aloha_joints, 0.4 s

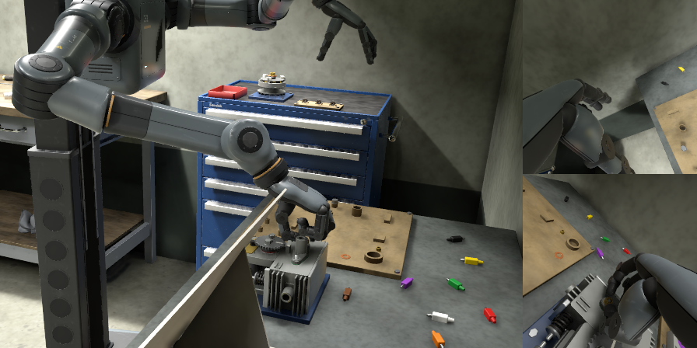R joints -7 75 -12 105 53 -39 26, 537 -478 81, 5 -1 -100, 100 -1 5, 4, tips 18 32 107, 25 61 109, 6 44 72, -13 40 64. L joints 80 39 -57 104 55 -95 74, 606 -13 363, 0 0 -100, -100 0 0, 96, tips 17 13 122, 29 -106 123, 6 -107 125, -18 -107 121. Torso joints 746. Base. Camera 524 -1417 522, -7 95 -32, 99 9 4
[1.405, 0.683, -0.993, 1.809, 0.956, -1.657, 1.286, 1.00, 0.017, 0.013, 0.122, 0.029, -0.106, 0.123, 0.006, -0.107, 0.125, -0.018, -0.107, 0.121, -0.114, 1.305, -0.218, 1.829, 0.918, -0.679, 0.459, 0.04, 0.018, 0.032, 0.107, 0.025, 0.061, 0.109, 0.006, 0.044, 0.072, -0.013, 0.040, 0.064, 0.746, 0.000, 0.000, 0.000]

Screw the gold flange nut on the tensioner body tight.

[1.404, 0.683, -0.993, 1.809, 0.956, -1.657, 1.285, 1.00, 0.017, 0.013, 0.122, 0.029, -0.106, 0.123, 0.006, -0.107, 0.125, -0.018, -0.107, 0.121, -0.067, 1.375, -0.249, 1.777, 1.229, -0.616, 0.153, 0.04, 0.018, 0.032, 0.107, 0.025, 0.061, 0.109, 0.006, 0.044, 0.074, -0.013, 0.041, 0.066, 0.746, 0.000, 0.000, 0.001]
